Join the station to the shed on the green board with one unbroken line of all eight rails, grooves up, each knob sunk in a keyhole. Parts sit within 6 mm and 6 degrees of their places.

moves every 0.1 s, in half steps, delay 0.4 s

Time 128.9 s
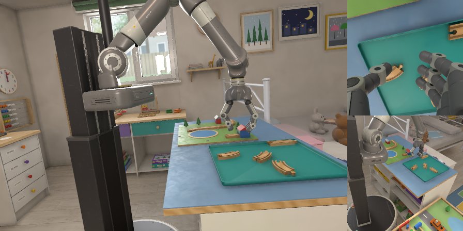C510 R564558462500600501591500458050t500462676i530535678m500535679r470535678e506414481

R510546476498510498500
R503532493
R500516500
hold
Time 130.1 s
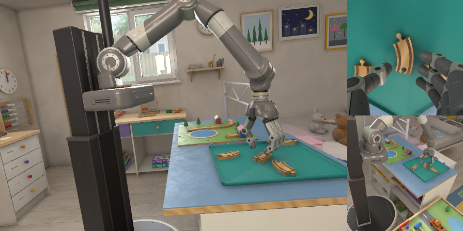C510 R573574440500600500562500422050t500462676i530535678m500535679r470535678e519431474

hold
R498504500502502500500m500501500
hold
R498504500500500500500
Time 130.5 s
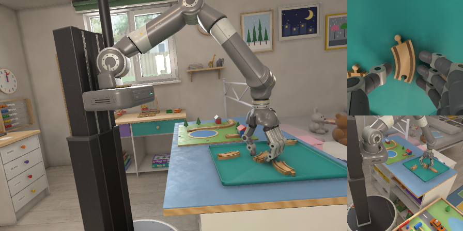C510 R574580440500600500562500422050t500462676i530535678m500535679r470535678e521434473

Ri500501500m500501500
hold
Rt500505500i500496500m500496500r500496500
Ri500495500m500495500r500495500
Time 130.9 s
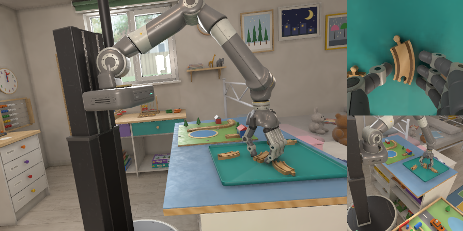C510 R574580440500600500562500421050t500462676i530535678m500535678r470535678e521434472

Rt500505500i500495500m500495500r500495500
Rt500505500i500495500m500495500r500495500
Rt500505500i500495500m500495500r500495500
Rt500505500i500495500m500495500r500495500
Rt500502500i500495500m500499500r500495500
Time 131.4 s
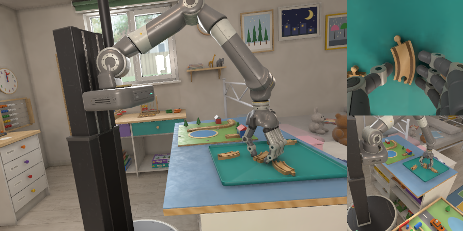C510 R574580440500600500562500422044t500465676i530532678m500532678r470532678e521434472

Rt500501500i500495500r500495500
Ri500495500r500495500
Rt500503499i500499500m500498500r500499500
Rt500508498i500498499m500496499r500499499
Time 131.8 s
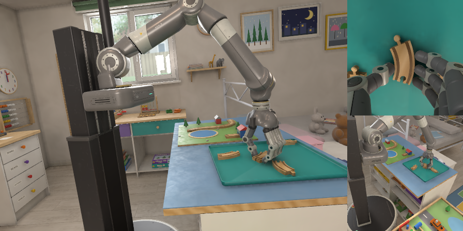C510 R574580440500600500562500422037t500468676i530526678m500528678r470526678e521434472

Rt500512497i500497499m500495499r500497499
hold
R498496498i500495498m500495498r500495498
R498484500
R497464505
R494446509500498500500
R486428525500484500500
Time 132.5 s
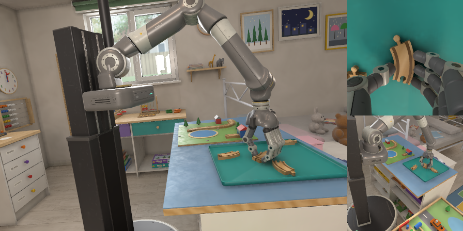C510 R573580440500600500562500422035t500469676i530524678m500527678r470524678e521434472

R476422543500468500500
R459434571500442502500
R447454594500418502500
R441478605498408502500
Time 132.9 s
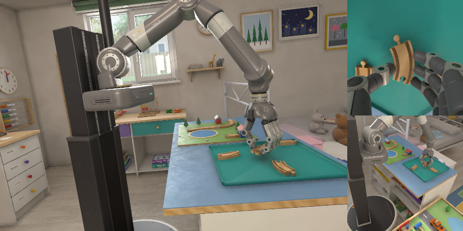C510 R572569443501600500566500425035t500469676i530524678m500527678r470524678e515425475

R438494612498404502500
R436500614500402502500
R436500612500402502500
R436500610500402502500
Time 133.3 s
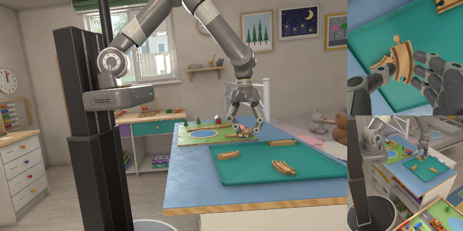C510 R561558462501600500596499472035t500469676i530524678m500527678r470524677e503410480

R438500612502402502500
R438500612502404502500
R436500610500404500500
R438500610500404500500e479492539
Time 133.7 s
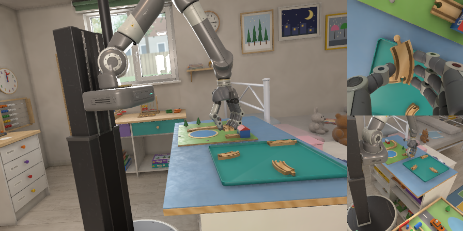C510 R547558487500600499589500546035t500469676i530524678m500527678r470524677e496404485

R438500612500404502500e483498540
R438500612500404502500
R438500610500404502500
R436500610502404500500
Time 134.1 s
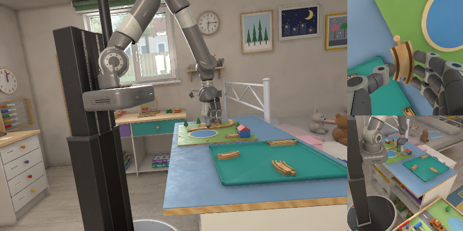C510 R533558512501600500532500595035t500469676i530524678m500527678r470524677e491402492

R438504610502404500500
R439520605500408502500
R445540596500418502500
R462556568502446500500
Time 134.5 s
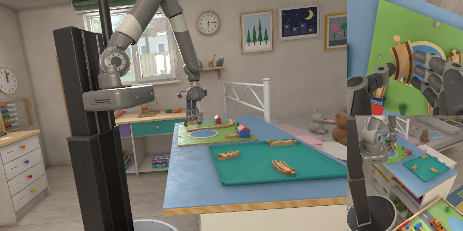C510 R519558537501600500459501591035t500469676i530524678m500527678r470524677e488402501

R477562539502476500500
R491550516502492500500
R499532504
R500514500
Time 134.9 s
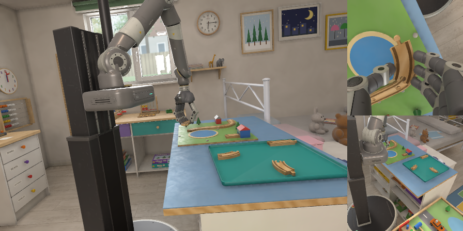C510 R507566557500600499414501552035t500469676i530524678m500527678r470524677e491410513

R500504498
R500500498
hold
hold
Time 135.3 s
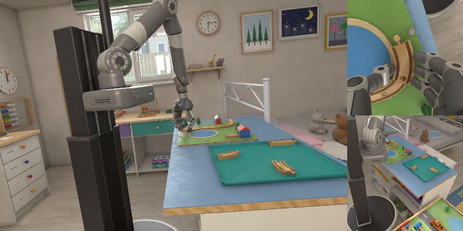C510 R506574559500600500412500548035t500469676i530524678m500527678r470524677e493416519

R498500498500498500500
R496504499500496500500
R496506499
R498506500
R500508500
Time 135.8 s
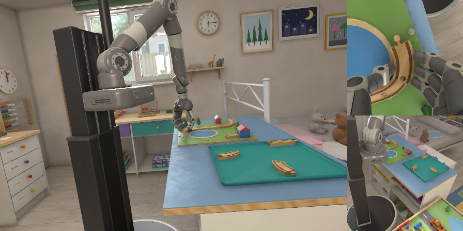C510 R506574559500600500412500548035t500469676i530524678m500527678r470524677e493416519

R500512500
R500510500
R500508500
hold
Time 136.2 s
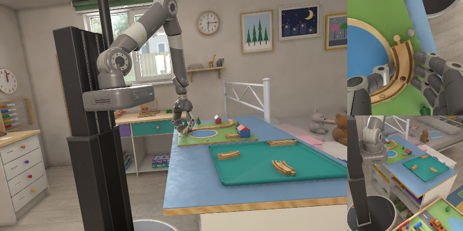C510 R505576559500600500412500547035t500469676i530524678m500527678r470524677e493417520

hold
hold
R500500500t500508498i500496499m500496500r500497500
R500502500t500503500i500499500m500499500r500499500
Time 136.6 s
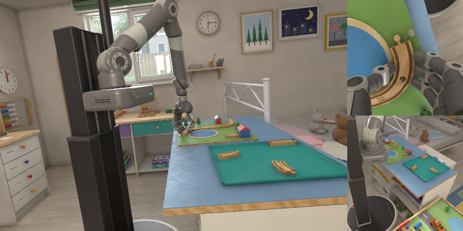C510 R505578559500600500412500547035t500469676i530524678m500527678r470524677e493418521

Rt500499500i500501500m500501500r500501500
Rt500498500i500502500m500502500r500502500
R502502500t500496500i500503500m500503500r500503500
R502500500t500495500i500504500m500504500r500504500
R500494500t500492500i500509500m500505500r500508500
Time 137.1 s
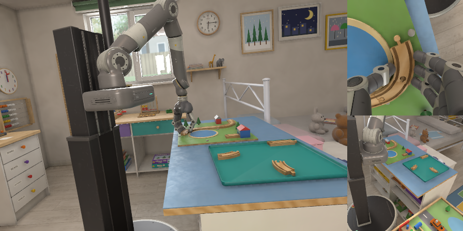C510 R505578559500600500412500547036t500469676i530524678m500528678r470525678e493418522

R500486498t500493500r500507500
R501468494t500498500r500505500
R504450487500504500500r500503500
R512434469500524500500m500501500e478450451
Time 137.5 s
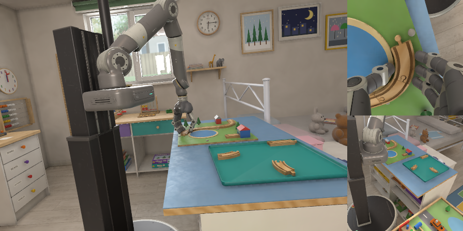C510 R505578559500600500412500547044t500465676i530528678m500532678r470528678e493418521

R519426450500548502500t500501500e470442441
R523442430500572502500e471450443
R527466419500588502500
R531484417498592502500
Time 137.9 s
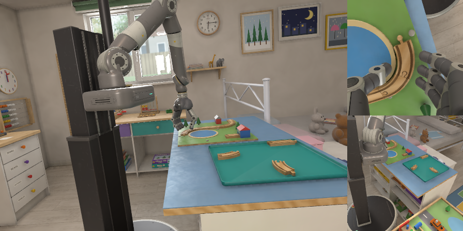C510 R506569557501600500413500550050t500461676i530535678m500535678r470535678e490410514

R533496416498592500500
R530500415498594500500
R530500415500594500500
R531500417500594500500
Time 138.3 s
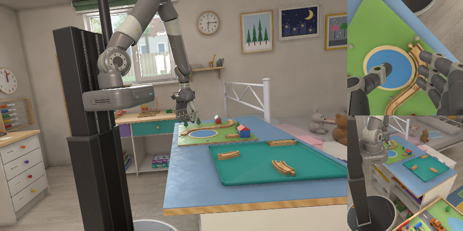C510 R512558541500600501455499589050t500462676i530535678m500535678r470535678e485401502

R531500417498592500500
R531500417498592500500
R529500417500592500500
R530500415500592500500
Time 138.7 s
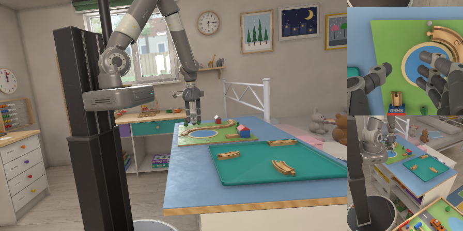C510 R519558522500600501527499596050t500462676i530535678m500535678r470535678e485399497

R530500415498592500500
R529500417498594500500
R531500417500594498500e511506494
R530500415500592498500e515508495
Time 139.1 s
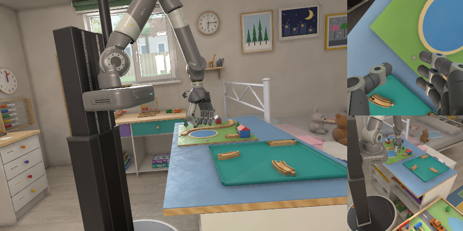C510 R525558504500600501584500554050t500462676i530535678m500535678r470535678e487399491

R529500417498592500500e519512492
R531500417498592500500e521514492
R531502417500592500500e525518493
R529514417500592500500
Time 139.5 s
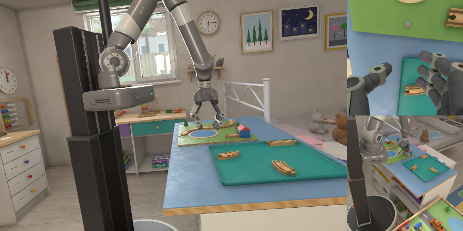C510 R532558485500600501599500484050t500462676i530535678m500535678r470535678e490400489

R529526419498588500500
R524542436498564498500
R516552458500536498500
R506546477500516498500
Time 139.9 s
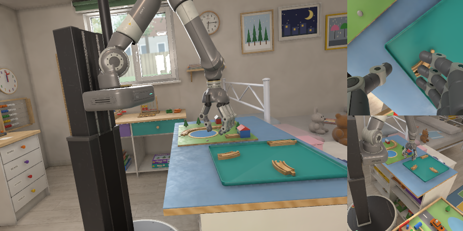C510 R539559466500600501563501422050t500462676i530535678m500535678r470535678e496405487

R502530491
R500514500
hold
hold
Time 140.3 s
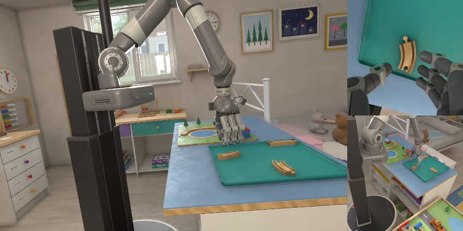C510 R544568454500600500525501403050t500462676i530535678m500535678r470536678e506414483

hold
R500516502
R500532500
R500536500
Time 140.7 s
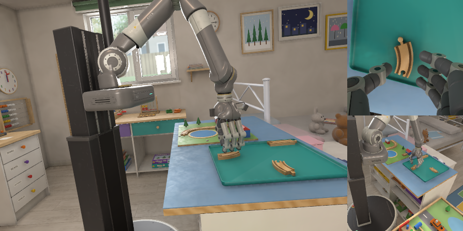C510 R544571453500600500525500403050t500462676i530535678m500535678r470536678e507415482

R500530500
R500524500500498500500
R500518498
R500510500
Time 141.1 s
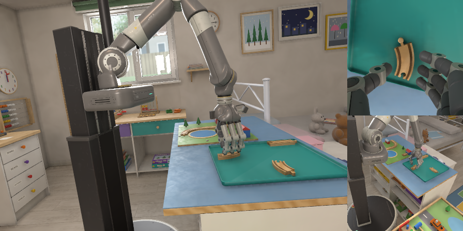C510 R544576453500600500525500403050t500462676i530535678m500535678r470536678e511418480

hold
hold
Rt500505500i500495500m500495500r500495500
hold
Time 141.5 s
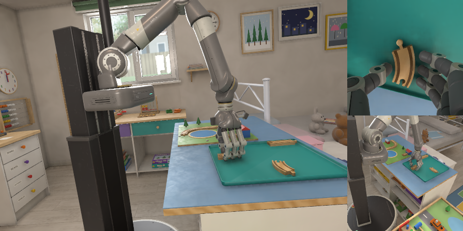C510 R544580453500600500526500403050t500462676i530535678m500535678r470535678e513421479

Ri500495500
Rt500505500i500495500m500495500r500495500
Rt500505500i500495500m500495500
Rt500505500i500495500m500495500r500496500
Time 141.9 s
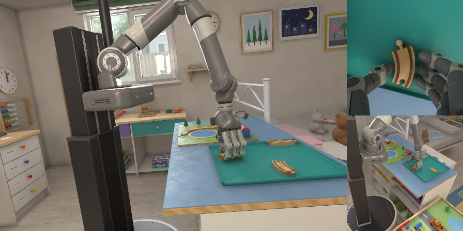C510 R544580453500600500526500403046t500464676i530532678m500533678r470532678e513421479

Rt500505500i500495500m500495500r500496500
Rt500501500i500495500m500501500r500496500
Ri500501500m500501500r500496500
Ri500501500r500496500
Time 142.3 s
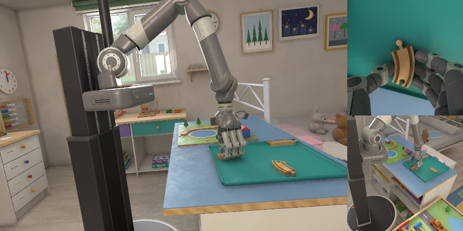C510 R544580453500600500526500403038t500467676i530526678m500528678r470528678e513421479

Rt500503499i500499500m500499500r500500499
Rt500507498i500495499m500497499r500499499
Rt500511497i500493498m500495499r500497499
Rm500495499r500496499
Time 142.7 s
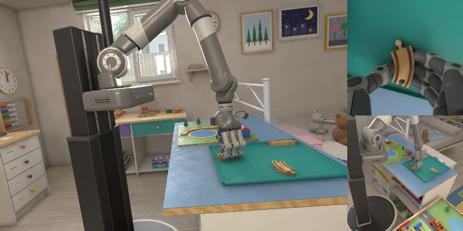C510 R544580453500600500526500403038t500467676i530525678m500528678r470524678e513421479

R498500500m500495499
R498490500
R498474502
R497456507
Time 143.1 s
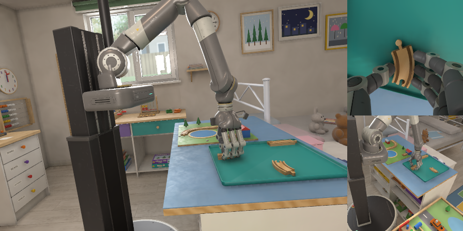C510 R544580453500600500526500403036t500469675i530524678m500527678r470525677e513421479

R491440516500506500500
R484426532500514500500
R476426554500524500500
R464442576500538502500
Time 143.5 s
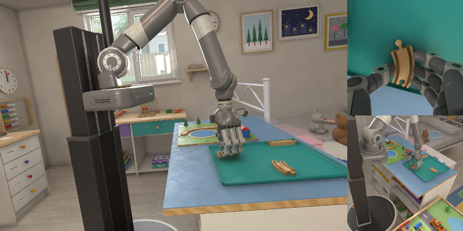C510 R543575454500600500526500403035t500469675i530524678m500527678r470525677e509417481

R456464590500548502500
R453486597498552502500
R452498601500552502500
R454502599500550500500
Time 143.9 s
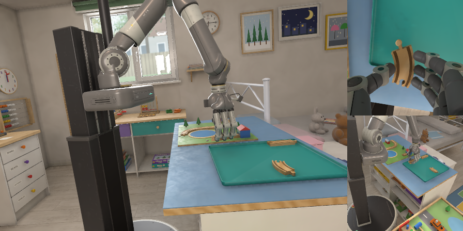C510 R538560465501600500507500400035t500469675i530524678m500527678r470525677e496406493

R455500594500550500500
R455500592500550500500
R455500592500548502500
R455500592500548502500
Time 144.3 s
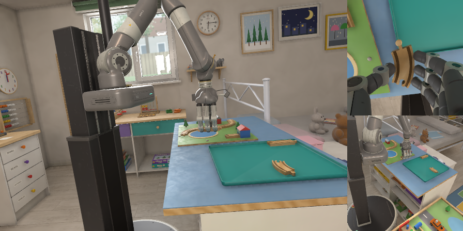C510 R528558487500600500467500405035t500469675i530524678m500527678r470525677e484403510

R455500592502550500500
R455502592502548500500e424514561
R456510590500548500500e429526565
R457530592500548500500e449532555
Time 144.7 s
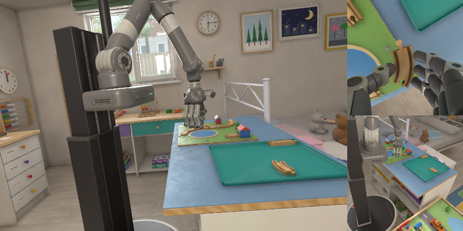C510 R517558508500600500434500424035t500469675i530524678m500527678r470525677e470404525

R462550579500538500500e484534542
R477560549502522500500e511540537
R488556525502510502500e524538528
R494542511
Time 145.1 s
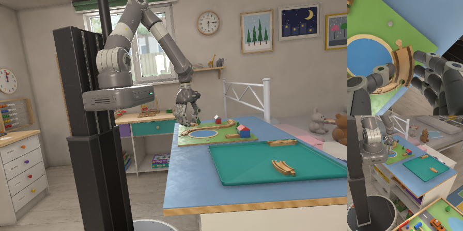C510 R507561528500600499411500454035t500469675i530524678m500527678r470525677e455409538

R498526502
hold
hold
hold
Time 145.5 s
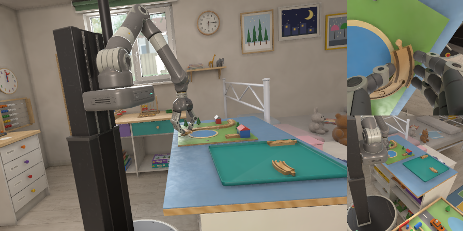C510 R504573536500600499407499464035t500469675i530524678m500527678r470525677e457417545

hold
R500504500
R498510500500502500500
R498512500
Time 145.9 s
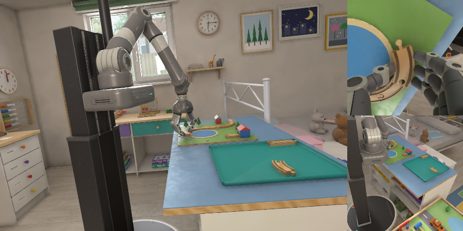C510 R504574536500600500407500464035t500469675i530524678m500527678r470525677e459418545

R500512500
R502510500
R500506500
R500502500
hold
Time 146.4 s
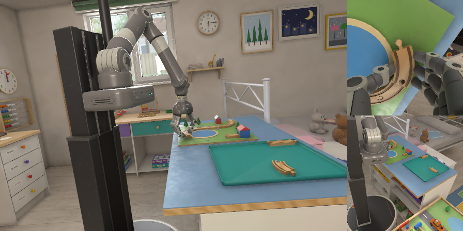C510 R503577536500600500406500465035t500469675i530524678m500527678r470525677e460420546

hold
R500502500t500507498i500496499m500496499
Rt500502500i500498500m500499500r500499500
Rt500499500i500501500m500501500r500501500
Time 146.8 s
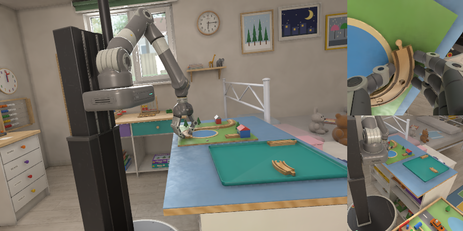C510 R504578536500600500406500465035t500469675i530524678m500527678r470525677e461420547

Rt500498500i500502500m500502500r500502500
Rt500497500i500503500m500503500r500504500
Rt500496500i500504500m500505500r500505500
R500494498t500495500i500509500m500506500r500508500
R500484498
